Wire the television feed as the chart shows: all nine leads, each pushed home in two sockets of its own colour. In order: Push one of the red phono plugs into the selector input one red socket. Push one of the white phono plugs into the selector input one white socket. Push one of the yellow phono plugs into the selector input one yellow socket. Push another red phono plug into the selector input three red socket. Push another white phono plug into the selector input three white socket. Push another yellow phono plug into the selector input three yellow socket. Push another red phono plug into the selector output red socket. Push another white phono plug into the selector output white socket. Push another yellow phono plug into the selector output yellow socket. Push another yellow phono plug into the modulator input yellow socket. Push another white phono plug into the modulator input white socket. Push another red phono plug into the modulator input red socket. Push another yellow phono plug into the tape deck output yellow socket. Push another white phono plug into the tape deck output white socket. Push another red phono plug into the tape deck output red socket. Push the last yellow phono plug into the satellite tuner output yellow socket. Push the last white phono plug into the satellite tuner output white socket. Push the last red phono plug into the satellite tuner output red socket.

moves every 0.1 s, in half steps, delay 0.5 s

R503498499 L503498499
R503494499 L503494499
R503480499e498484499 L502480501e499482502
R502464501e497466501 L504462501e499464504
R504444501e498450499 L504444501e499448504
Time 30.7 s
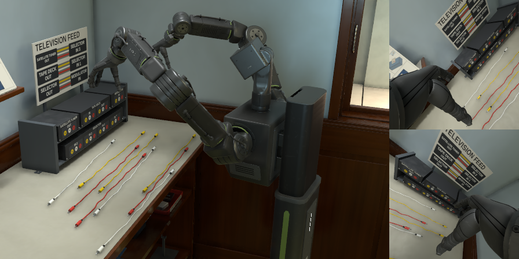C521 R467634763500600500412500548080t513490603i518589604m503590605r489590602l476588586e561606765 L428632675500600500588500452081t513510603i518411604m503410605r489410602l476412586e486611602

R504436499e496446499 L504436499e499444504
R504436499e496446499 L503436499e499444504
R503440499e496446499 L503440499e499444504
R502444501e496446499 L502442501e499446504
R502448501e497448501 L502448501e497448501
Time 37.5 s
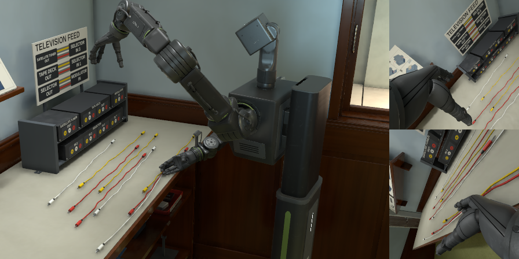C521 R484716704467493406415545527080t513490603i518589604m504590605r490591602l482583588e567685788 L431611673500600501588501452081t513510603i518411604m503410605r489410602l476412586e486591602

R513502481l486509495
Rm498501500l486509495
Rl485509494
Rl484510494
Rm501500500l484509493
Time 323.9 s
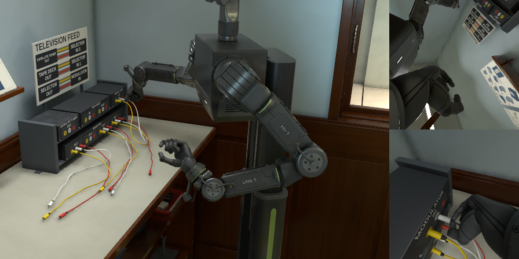C521 R425695831438578486529538588000t514530591i516545592m505536557r492534551l483533546e504645769 L477657604411459479501543410011t514477591i514444592m506463563r492466556l482467550e585659598

R490500499
R497502495i505480484m500501499r499501499
Rt503515490i503486489m500500501r499500501l500500501
Rt502503498i501500497m500498504r500499503l501498502
R497500497t501494500i499510500m500498507r500499507l500499504
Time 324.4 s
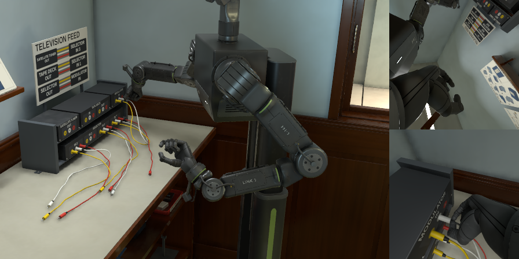C521 R424694831439578486529538588000t514530591i516545592m505537554r492534548l482533544e502644769 L477657603411459479501543410011t514477591i514444592m506463563r492466556l482467550e585659598

Rt500492501i498511500m500500508
Rt500490502i498512501m500501505l500500503
Rt500495500i499505500m500501503r500500502
Rt500499499i500501500
Rt500501499l500500501
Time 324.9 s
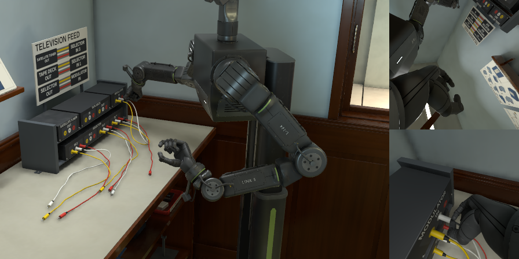C521 R424695831438578486529538588000t514531590i516546591m505536556r492534550l482533545e503644769 L476657604411459479501543410011t514477591i514444592m506463563r492466556l482467550e585659598

Ri500499500l500500501
Ri500499500
hold
hold
hold
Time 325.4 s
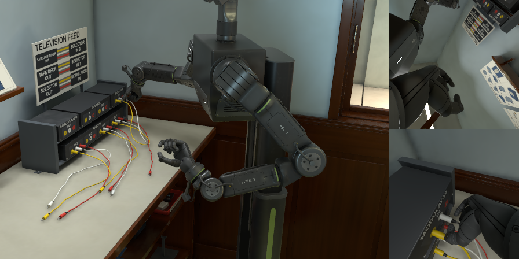C521 R423695831438578486529538588011t514522591i514557592m505537562r492534555l482532549e503644769 L476657604411459479501543410011t514477591i514444592m506463563r492466556l482467550e585659598

hold
R501496496
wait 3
R510484501
R518468504
R535446503500496500500
R547432497502488501500
R559430482504476499500
R564440460507464498500
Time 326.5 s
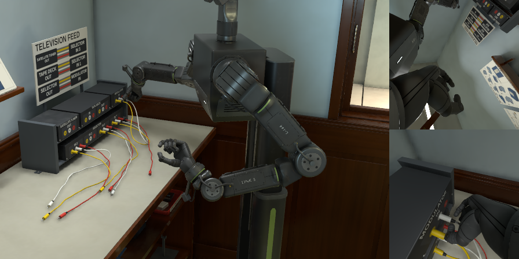C521 R423695831438578486529538588010t514523590i514556592m505537562r492534555l482532549e503644769 L476657604411459479501543410011t514477591i514444592m506463563r492466556l482467550e585659598

R560462436509456499500e593508487
R552482416511452499500e594514477
R543500405510452501500e587516473
R536510398510450501500
R531518395508450501500
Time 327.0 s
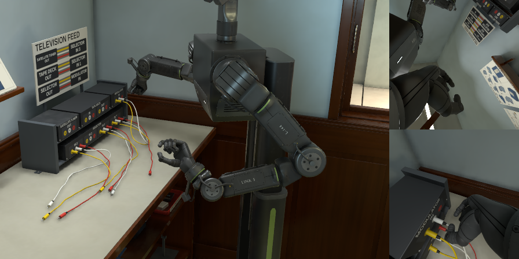C521 R430685830439578484524537590010t514523590i514556592m505537562r492534555l482532550e512643770 L476657604411459479501543410011t514477591i514444592m506463563r492466556l482467550e585659598

R530520394508450503500
R528522391508450503500
R526524393508450503500
R524526392507450504500e555500468
R522528391507450504500e551500469
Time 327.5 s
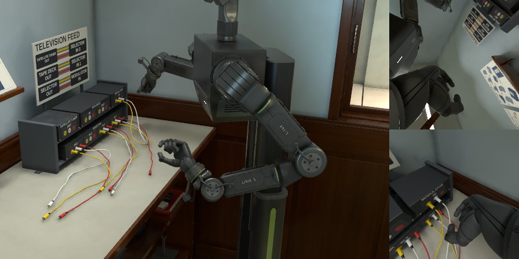C521 R441681814447580472495530595010t514523590i514556592m505537562r492534555l482532550e531646766 L476657604411459479501543410011t514477591i514444592m506463563r492466556l482467550e586659598

R522528391506452506500e544514458
R522530391506452506500e539522454
R521530393506450506500e535516459
R519530393506450506500e533508465
R521532393506450506500e529516459
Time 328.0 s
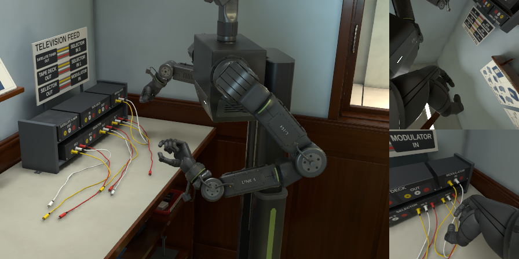C521 R447686793458582461462524589010t514523590i514556592m505537562r492534555l482532550e543648758 L476657604411459479501543410011t514477591i514444592m506463563r492466556l482467550e586659598

R521534393506452508500e525518458
R519534393506450508500e523512463
R519534393503450509500e520502477
R519538394503450509500
R519540394503452509500
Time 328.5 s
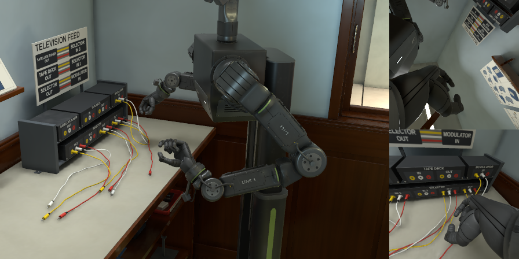C521 R451692771470583453433517572010t514523590i514556592m505537562r492534555l482532550e551651750 L476657604411459479501543410011t514477591i514444592m506463563r492466556l482467550e585659598

R519542394503452509500
R520546397501450509500
R519550401501450509500
R517554405499452508500
R515556418499458508500
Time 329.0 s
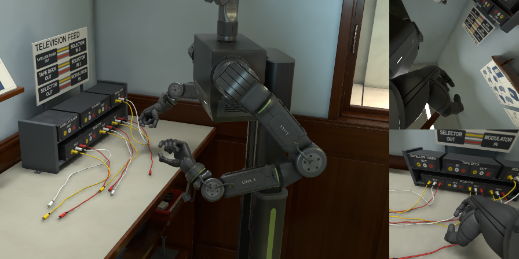C521 R456699749482584448412510546010t514523590i514556592m505537562r492534555l482532550e556652743 L476657604411459479501543410011t514477591i514444592m506463563r492466556l482467550e585659598

R512556432500466506500
R508552452501476504500
R504544470
R501530484
R500516494500498500500
